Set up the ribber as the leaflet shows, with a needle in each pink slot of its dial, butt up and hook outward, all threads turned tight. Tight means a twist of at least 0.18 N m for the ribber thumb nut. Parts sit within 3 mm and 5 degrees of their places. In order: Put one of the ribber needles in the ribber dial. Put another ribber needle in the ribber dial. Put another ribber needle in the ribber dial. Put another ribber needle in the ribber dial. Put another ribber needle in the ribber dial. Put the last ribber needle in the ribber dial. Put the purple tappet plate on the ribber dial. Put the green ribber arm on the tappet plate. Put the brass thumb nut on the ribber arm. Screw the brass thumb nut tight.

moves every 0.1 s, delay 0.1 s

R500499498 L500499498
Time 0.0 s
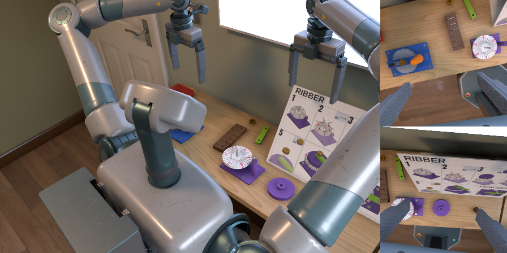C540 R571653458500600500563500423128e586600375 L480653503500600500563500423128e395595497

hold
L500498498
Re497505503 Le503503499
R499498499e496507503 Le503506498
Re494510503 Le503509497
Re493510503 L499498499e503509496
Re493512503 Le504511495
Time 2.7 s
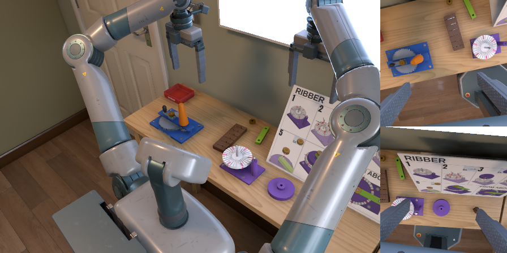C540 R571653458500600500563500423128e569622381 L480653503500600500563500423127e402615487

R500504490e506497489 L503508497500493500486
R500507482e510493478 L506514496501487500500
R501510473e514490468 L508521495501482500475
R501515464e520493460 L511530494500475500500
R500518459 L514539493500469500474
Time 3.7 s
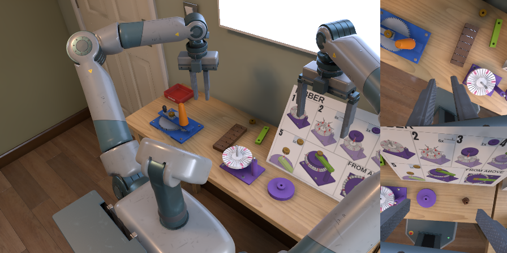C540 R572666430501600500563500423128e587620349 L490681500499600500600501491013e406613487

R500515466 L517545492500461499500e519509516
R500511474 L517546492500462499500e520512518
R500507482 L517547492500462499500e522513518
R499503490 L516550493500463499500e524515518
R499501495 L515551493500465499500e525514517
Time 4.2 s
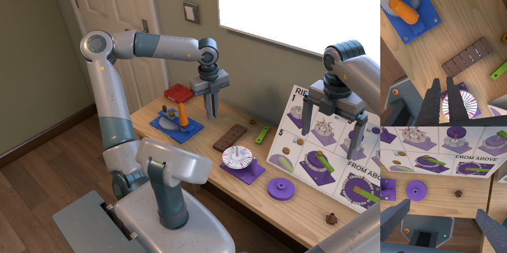C540 R572671420500600500563500423128e591621339 L498702497500600500588500547013e415617494

L513552494500470500500e525519520
L511550494500476499500e523522521
L508543496500484499500e519518517
L504533497500490499500e514512511
L501522498
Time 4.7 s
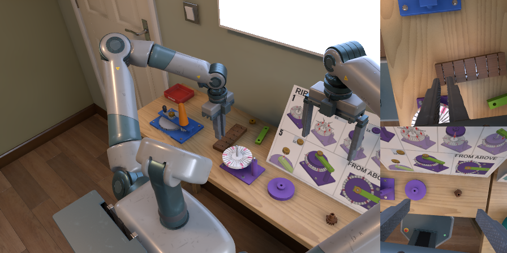C540 R572671420500600500563500423128e591621339 L503723496500600500567500574013e424624501

L500515498
L500509499
L500505499
hold
hold
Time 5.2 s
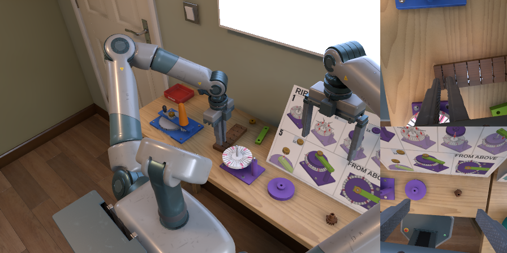C540 R572671420500600500563500423128e591621339 L503728495500600500566500575013e425626502

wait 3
R499499498
L499498498
hold
R500499498
R500499498
hold
hold
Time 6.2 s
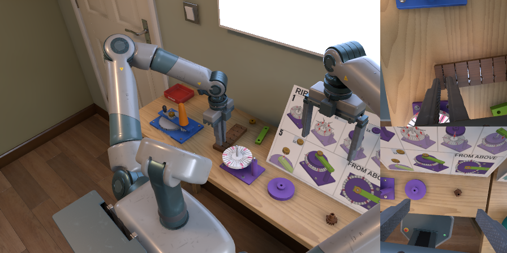C540 R572671419500600500563500423128e591621338 L503728495500600500566500575013e425626502

L500502499
L500506499
L500509499
L500509499
L500507499
L500504499
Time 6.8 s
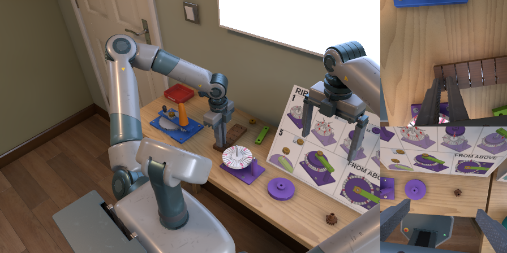C540 R572671419500600500563500423128e591621338 L503731495500600500566500575013e426627503

hold
hold
L499500499500500500487
hold
hold
